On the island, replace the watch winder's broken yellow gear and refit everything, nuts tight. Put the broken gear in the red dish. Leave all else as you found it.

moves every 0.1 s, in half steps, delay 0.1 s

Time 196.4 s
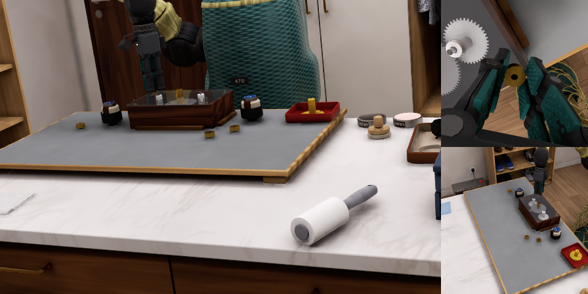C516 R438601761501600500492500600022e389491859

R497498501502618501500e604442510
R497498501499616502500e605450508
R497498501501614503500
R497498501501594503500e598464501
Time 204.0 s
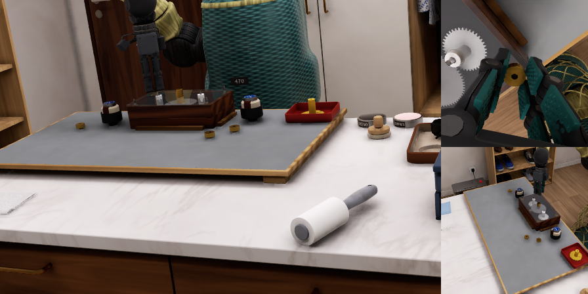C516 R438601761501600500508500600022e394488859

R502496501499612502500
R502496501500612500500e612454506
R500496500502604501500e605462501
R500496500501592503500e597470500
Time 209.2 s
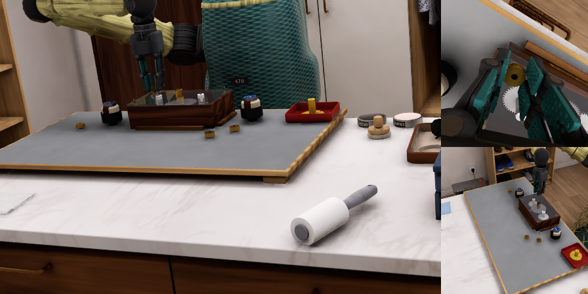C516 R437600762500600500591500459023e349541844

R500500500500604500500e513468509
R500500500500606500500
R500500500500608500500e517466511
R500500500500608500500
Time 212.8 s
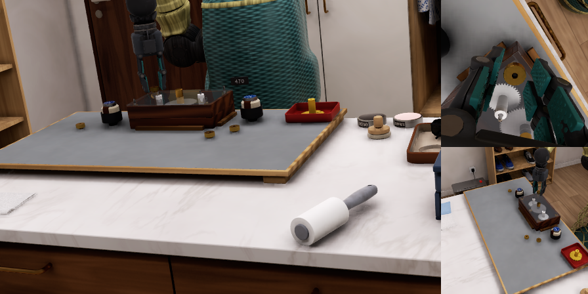C516 R438601761500600500597500524036e431475860

R500500500500404500500e403522504
R498502499500386500500e381534502
R498502499500382500500e380542496
R502500501502382501500e386546493
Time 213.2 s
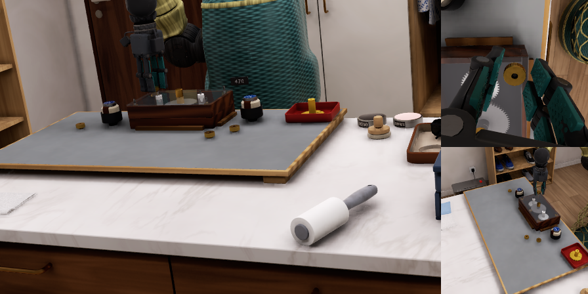C516 R438601761500600500549500587036e408481860

R502500501500384500500
R500502500500384500500e400558491
R501502498500384500500
R501500498502384501500e415562483
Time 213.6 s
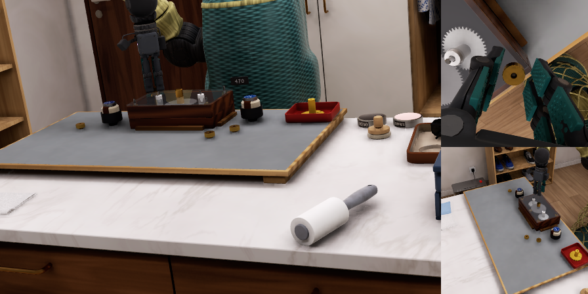C516 R438601761500600500463500593036e386493858

R503500499502384501500
R500502500501386498500e431562485
R500502500500388500500e438562485
R500500500500390500500
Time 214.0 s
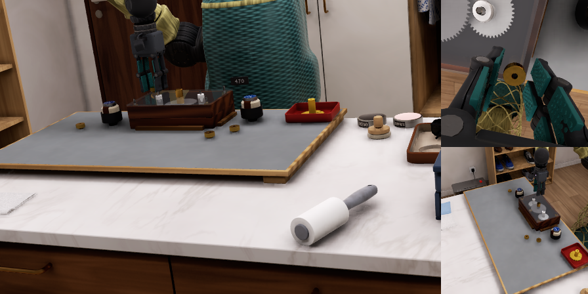C516 R437601761500600500405500531036e371507854

R502500501502388501500e453554483
R503500499500390500500
R500502500500394500500e462550484
R502500501500394500500
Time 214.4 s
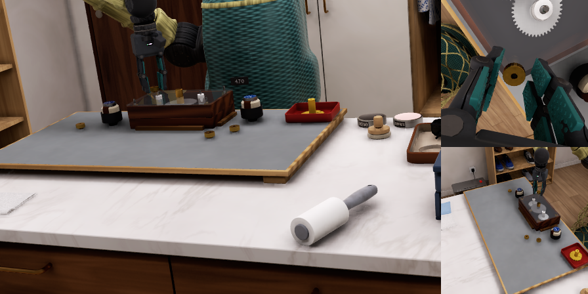C516 R437601761500600500414500450036e361518851

R502500501500394500500e471546485
R503500499502394501500
R500500500500394500500e477544484
R500500500500394500500
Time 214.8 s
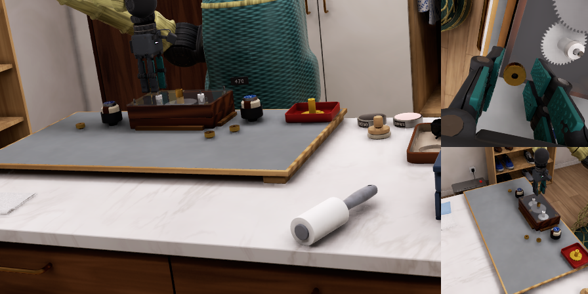C516 R437601761500600500477500403036e355528848

R500502500500394500500e480540487
R503500499500394500500
R500500500500394500500e485536487
R500500500500394500500
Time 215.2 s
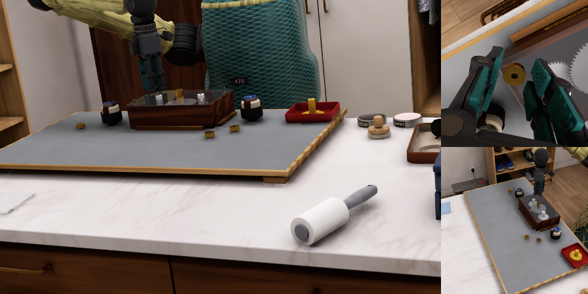C516 R437601761500600500556500417036e351536845

R500502500500396500500e486536488
R502500501500398500500
R502500501500398500500e489532488
R502498501500398500500
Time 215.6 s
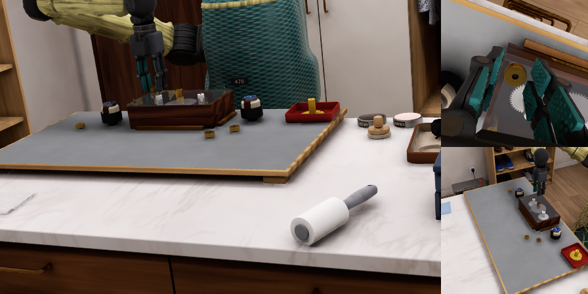C516 R437601762500600500598500481036e349543843

R500500500500414500476e492526490
R501500498500454500500
hold
R500500500
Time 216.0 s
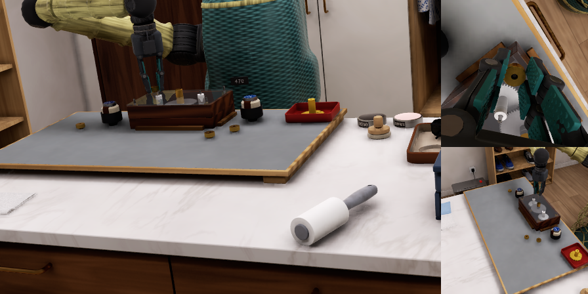C516 R437601761500600500598500521023e348546841

R500500500500516500500
R500500500500556500500
R500500500500590500500e509474508
R500500500500600500500
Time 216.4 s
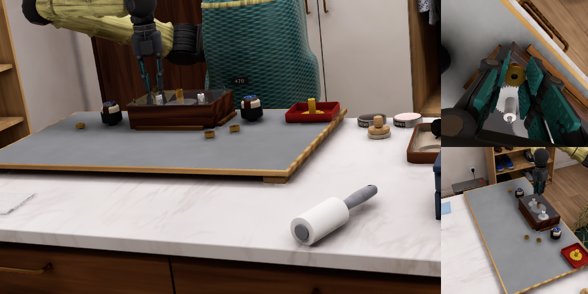C516 R437601761500600500599500483023e349543843

R500500500500602500500e510472509
R500500500500604500500
R500500500500606500500e515468510
R500500500500606500500
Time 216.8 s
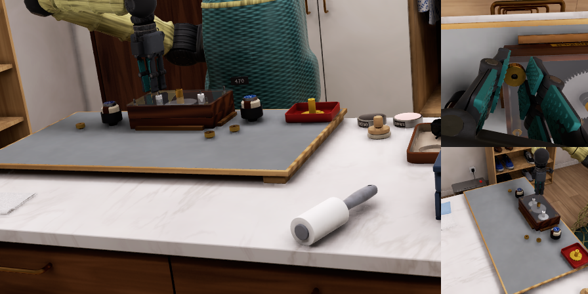C516 R437601761500600500557500418023e351536845

R500500500500606500500e517464511
R500500500500608500500
R500500500500606500500e519464511
R500500500500606500500
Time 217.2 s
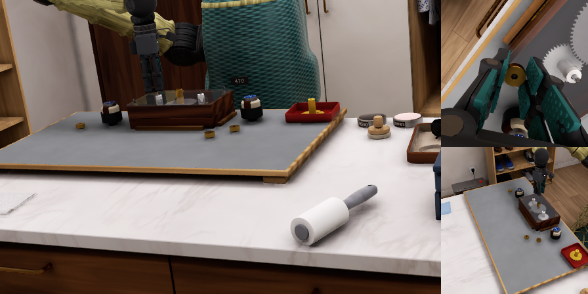C516 R438601761500600500479500402023e355528848

R500500500500608500500e524460514
R500500500500608500500
R500500500500606500500e530456513
R500500500500606500500
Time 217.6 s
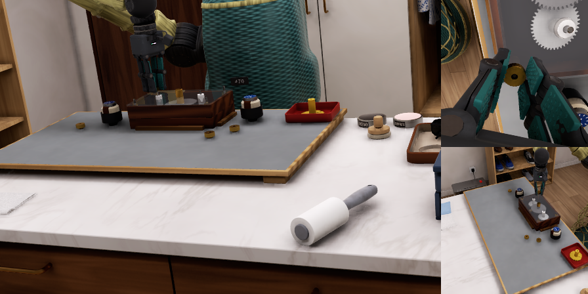C516 R438601761500600500414500448022e361519851

R500500500500608500500e537452513
R500500500500610500500
R500500500500612500500e546448514
R502500501500612500500
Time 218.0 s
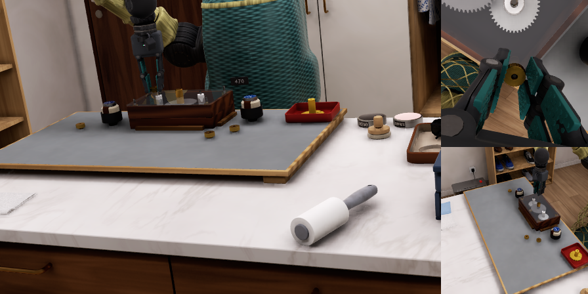C516 R438601761500600500404500529023e370508854

R502498501500614500500e558444515
R502498501500616500500
R502498501500616500500e575440514
R502498501500616500500
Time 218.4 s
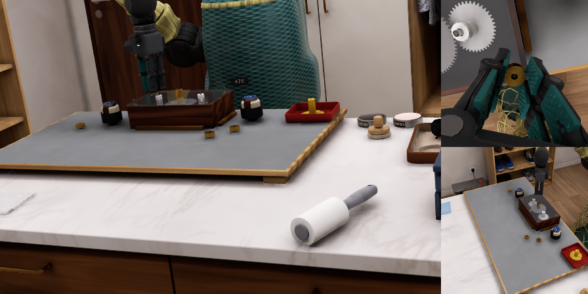C516 R438601761500600500462500592022e384495857

R502498501500616500500e590440513
R502498501500616500500
R502498501500616500500e605446508
R502498501499618502500e610452504
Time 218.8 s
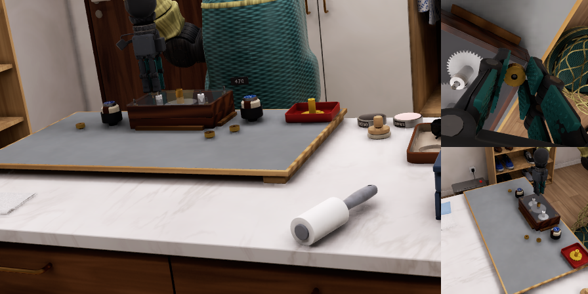C516 R438601761501600500548500588022e405483860

R502496501501608503500
R503496499502590501500e597470500
R503496499500572500500e592478499
R502496501499554502500e605480498
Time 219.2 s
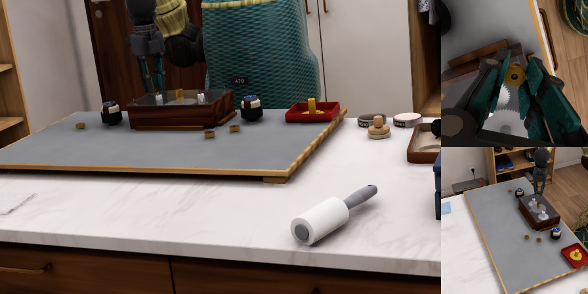C516 R438602762501600500593499535023e426476860

R503496499499534502500e587486496
R501496498499516502500
hold
hold
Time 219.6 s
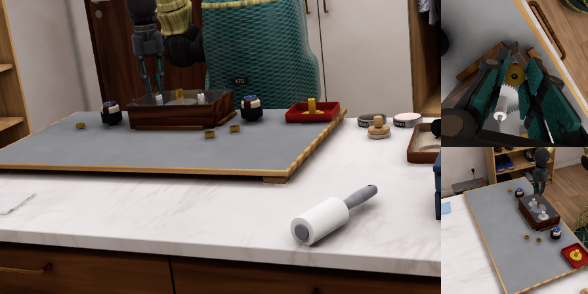C516 R438602761500600500598500521022e437474859

R502496501500530500500e575494493
R502496501500552500500e633496486
R502494501501538503500
R502496501501516503500
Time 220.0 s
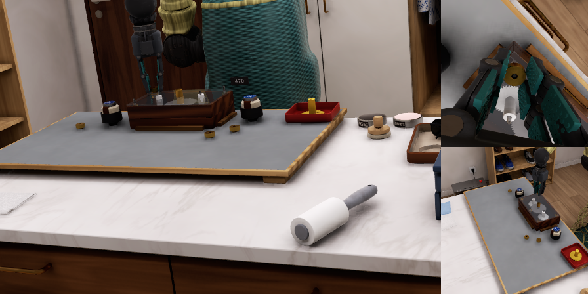C516 R438602761500600500600500497023e454474858

hold
hold
R500496500500500500514
hold
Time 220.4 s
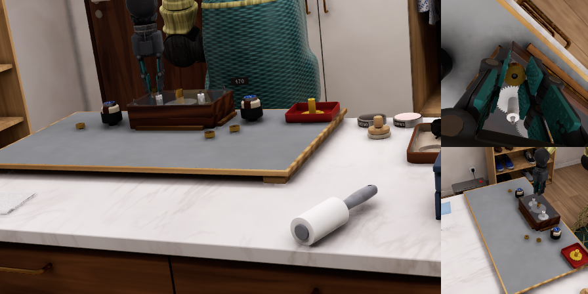C516 R438602761500600500600500495022e455474857

hold
hold
R502500501500474500500
R502500501502430501500
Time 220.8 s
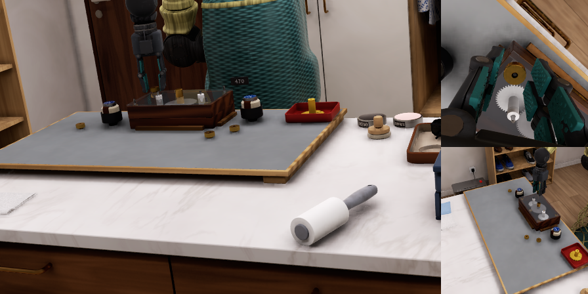C516 R438601761500600500600500503036e453473858

R499502502502400501500e397502510
R498502499500390500500
R500500500500390500500e381516509
R502500501502390501500
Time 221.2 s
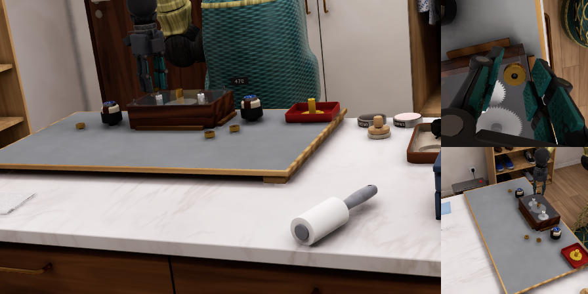C516 R438601762500600500567500574036e429475860

R500500500502390501500e384530501
R501502498501390498500
R499500497501414498476
R500500500500462500500
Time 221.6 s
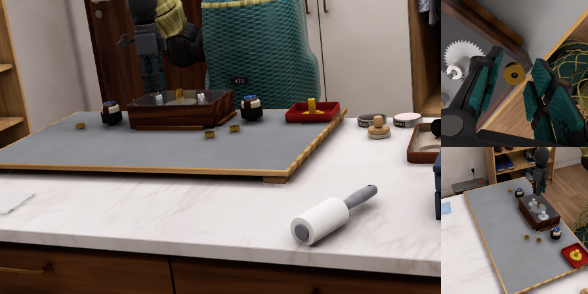C516 R437601761500600500496500600034e407482860

R504498501500492500500
hold
R502500501500526500500e521492502
R502500501500570500500
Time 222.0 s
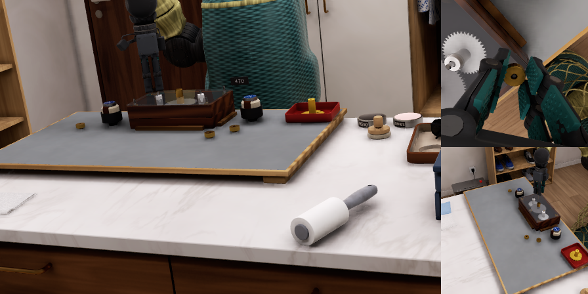C516 R438601762500600500498500600023e408481860

R503498499500578500500
R500498500500544500500
Re509496501
R500498500
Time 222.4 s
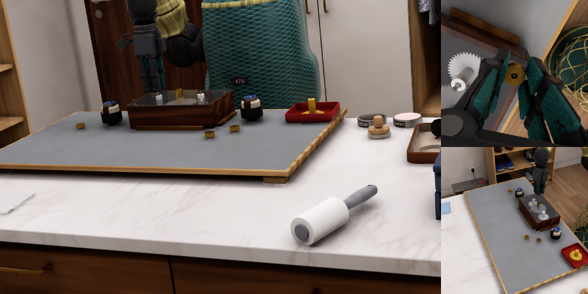C516 R438601761500600500532500595022e417478860

hold
R500498500500520500500
R500498500500550500500e550486500
R500498500499556502500
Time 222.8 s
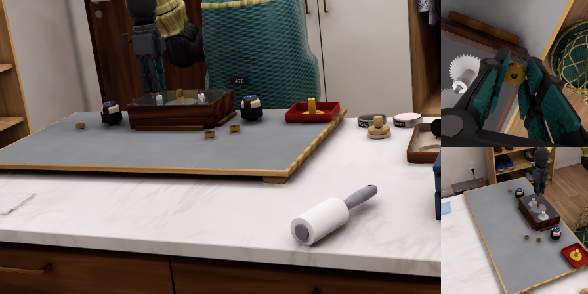C516 R438601761501600500546499589022e421477860

R500498500499532502500
hold
hold
hold
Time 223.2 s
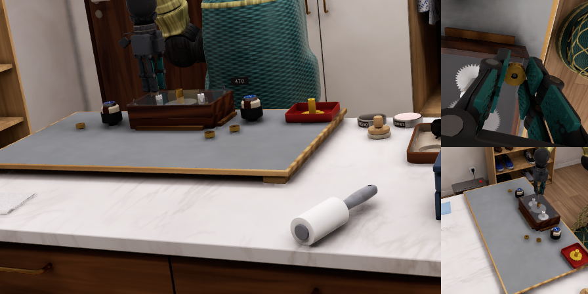C516 R438601761500600500556500583022e426476860

R500498500500506500514
hold
hold
hold
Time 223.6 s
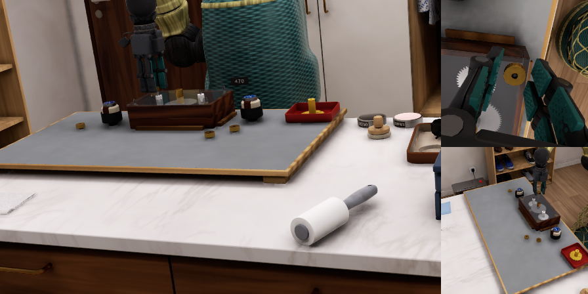C516 R438601761500600500558500581036e426476860

hold
hold
R502482501500472500500e468504512
R497464501500442500500e435510521
R478462497500420500500e404522520
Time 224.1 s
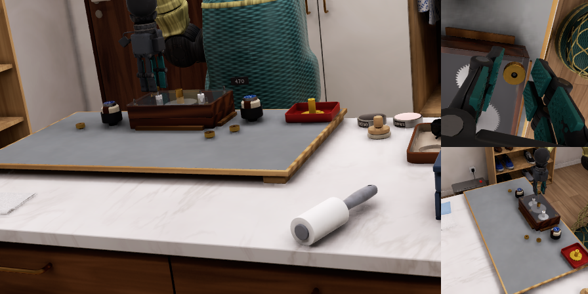C516 R438598761500600500546500589036e419477862

R457470493502404501500e379540515
R430482486502396501500e363556509
R407490483500396500500e362566508
R400500483500398500500e370574507
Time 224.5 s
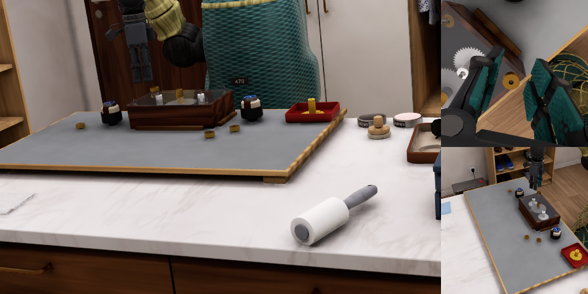C516 R426592759500600500474500597036e391488865

R405508484502400501500e384578504
R407512483502402501500e397578503
R409516485500402500500e410576502
R412524487500404500500e420574501
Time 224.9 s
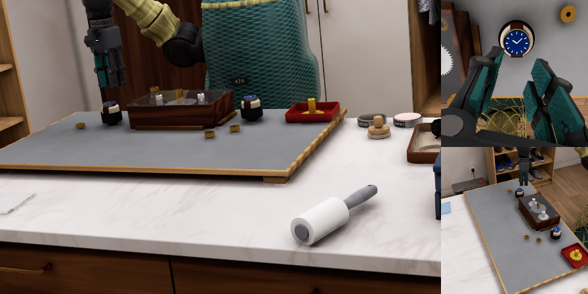C516 R404594755501600500414500552036e367506866

R415530486501404503500e428574500
R425538486501404503500e439572497
R442548490499400502500e447570496
R461552493499406502500e457560495
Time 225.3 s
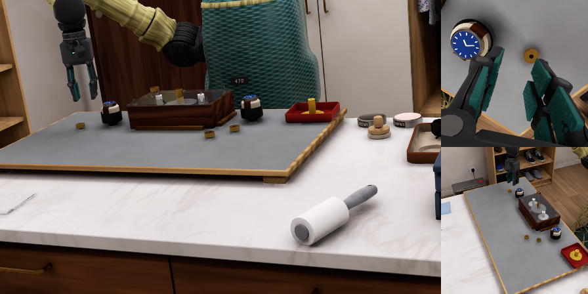C516 R387601752500600500402500480036e352522865

R485548497500422500500e470546492
R500536500500444500500e481530492
R503516499499474502500e492514497
hold
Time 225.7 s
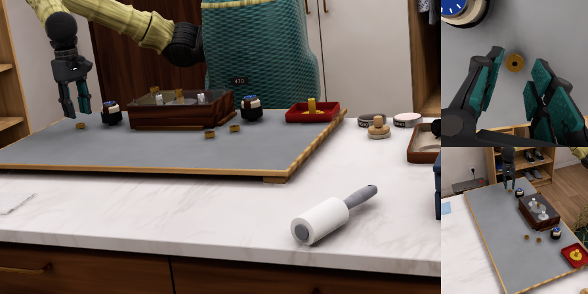C516 R383611751500600500425500434036e348529864

hold
hold
R503512499
R504524498
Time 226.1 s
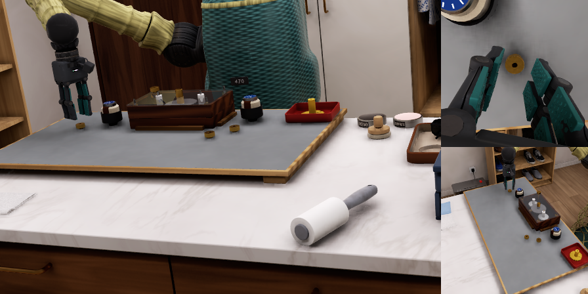C516 R383612751500600500425500434036e348529864

R502532497
R500532500
R502522501
R502508501
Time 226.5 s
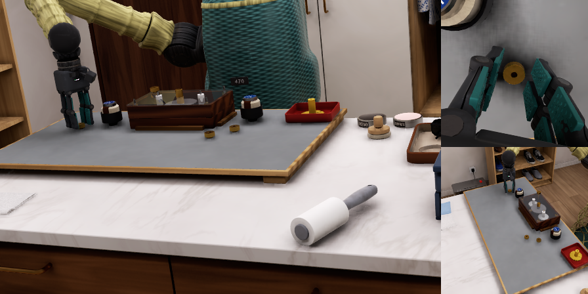C516 R383618751500600500425500434036e347531862

hold
hold
R503498499500500500476
hold
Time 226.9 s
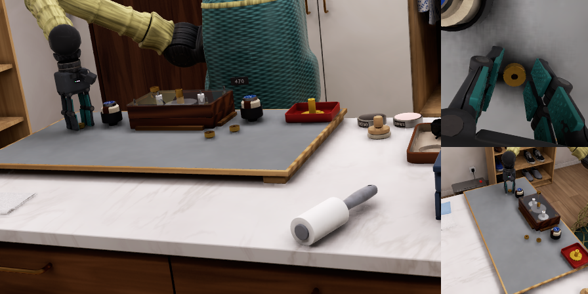C516 R383618751500600500425500434036e347531862

hold
R500500500
hold
hold
hold
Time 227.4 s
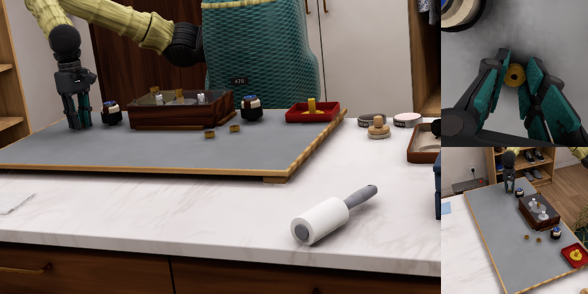C516 R383618751500600500425500434023e347531862

R502486501500472500500
R502470501500442500500e488514507
R504450498500422500500e488514507
R508438496502408501500e493510503
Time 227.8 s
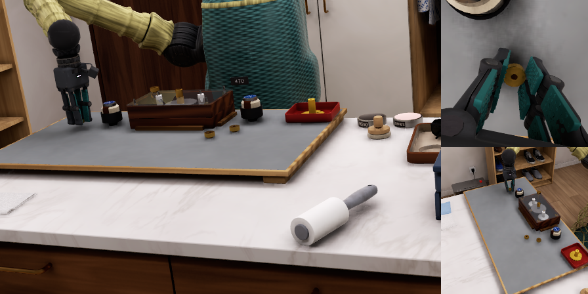C516 R383612751500600500454500411023e346533863

R523432491502398501500e500504493
R542434485500396500500e508498481
R556444478500394500500e514494468
R566456474500394500500e518496459
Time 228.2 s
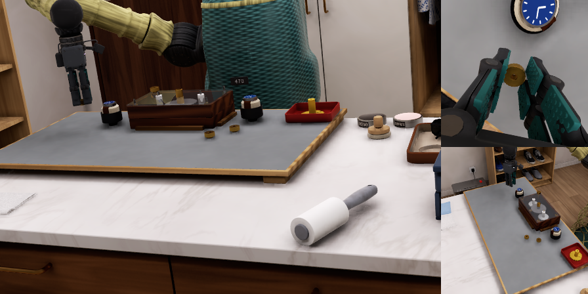C516 R391598748500600500531500405023e347533859

R572468472500394500500e521498451
R576474469500396500500e521502447
R578482470500396500500e521504444
R578486470500394500500e522508442
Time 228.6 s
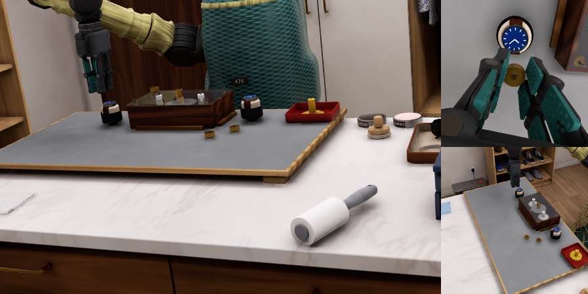C516 R408592742499600500590501457023e352533848

R576490469501394498500e524510444
R572494472501396498500e522514445
R556498478500412500500
R538500487500432500500
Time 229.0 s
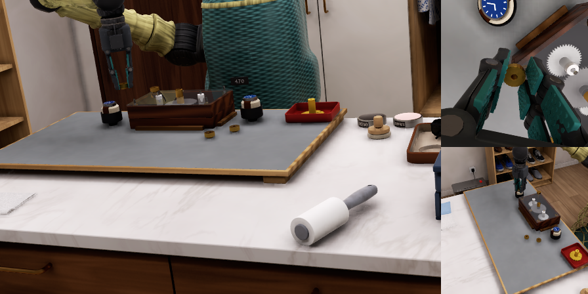C516 R423591736499600500595500531023e357535836

R519500493498460499500
hold
R500498500500498500500
hold
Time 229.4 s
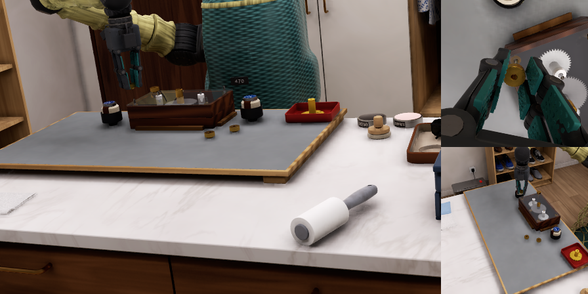C516 R425591735500600500588500548023e358536835

R503500499
R503518499
R502536501
R502540501e491520496
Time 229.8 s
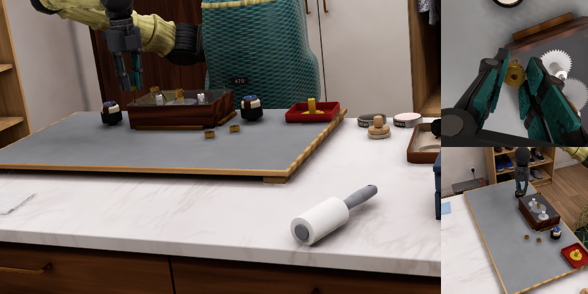C516 R425595735500600500588500548023e358537834

R502532501
R502522501
R500514500500504500500
R500506500500540500500
